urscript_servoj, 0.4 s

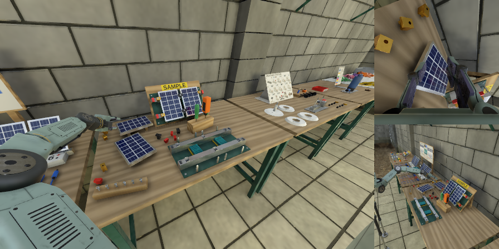R joints -41 114 123 63 14 22 -34, 1039 79 952, 76 -37 -53, 39 -39 83, 47. Torso joints 615. Base. Head -26 32. Camera 236 -39 1366, 76 -37 -53, -44 -90 0
servoj([-0.7200, 1.9811, 2.1503, 1.1050, 0.2433, 0.3852, -0.5895])
rq_move(155)
set_torso([0.615])
set_base([0.000, 0.000, 0.0000])
set_head([-0.4539, 0.5645])

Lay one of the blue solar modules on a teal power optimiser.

servoj([-0.7730, 1.9407, 2.1147, 1.1043, 0.2462, 0.5121, -0.6487])
set_torso([0.616])
set_base([0.000, 0.000, 0.0002])
